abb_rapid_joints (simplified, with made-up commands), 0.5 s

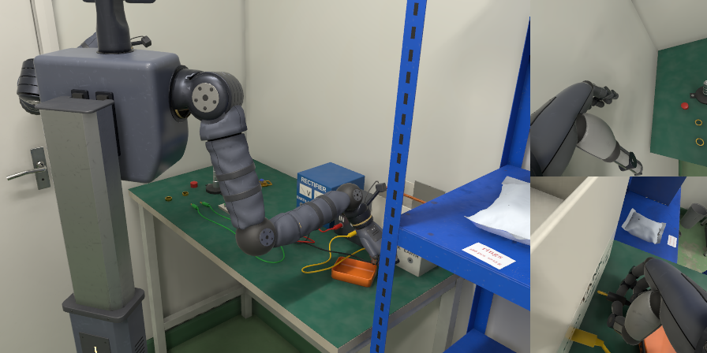R joints -10 17 37 94 -10 -80 103, 306 -616 27, 37 -8 -92, -59 -79 -17, 2, tips 18 34 106, 19 57 108, 7 45 63, -10 43 56, -22 42 51. L joints 60 45 -34 111 50 -101 40, 560 252 403, 0 0 -100, -100 0 0, 96, tips 15 12 123, 21 -106 124, 4 -106 125, -13 -107 122, -28 -104 102. Torso joints 872. Base. Camera -917 -641 785, 88 27 -39, 29 -96 0
T_ROB_R: MoveAbsJ [-10.4,16.6,36.7,93.9,-9.7,-79.8,102.9], v10, fine, tool0;
T_ROB_R: g_MoveTo 1.7;
T_ROB_R: Set_thumb [18.3,34.1,106.2];
T_ROB_R: Set_index [18.5,56.6,107.7];
T_ROB_R: Set_middle [6.7,45.0,62.7];
T_ROB_R: Set_ring [-10.0,43.3,55.5];
T_ROB_R: Set_little [-21.9,42.1,50.7];
T_ROB_L: MoveAbsJ [59.5,45.2,-34.5,111.1,50.4,-100.5,39.7], v10, fine, tool0;
T_ROB_L: g_MoveTo 96.0;
T_ROB_L: Set_thumb [15.0,12.0,123.1];
T_ROB_L: Set_index [21.1,-105.7,124.2];
T_ROB_L: Set_middle [4.0,-106.2,125.3];
T_ROB_L: Set_ring [-12.6,-106.9,121.5];
T_ROB_L: Set_little [-28.1,-104.4,102.2];
Set_torso [872.5];
Set_base [0.0,0.0,0.0];

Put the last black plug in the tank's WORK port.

T_ROB_R: MoveAbsJ [-8.9,16.9,36.4,92.6,-10.5,-80.2,103.5], v20, fine, tool0;
T_ROB_R: g_MoveTo 0.0;
T_ROB_R: Set_thumb [19.1,40.7,104.0];
T_ROB_R: Set_index [19.5,50.4,104.4];
T_ROB_R: Set_middle [6.7,45.0,62.6];
T_ROB_R: Set_ring [-10.1,43.6,55.4];
T_ROB_R: Set_little [-21.5,42.1,50.6];
Set_base [0.1,0.0,0.0];
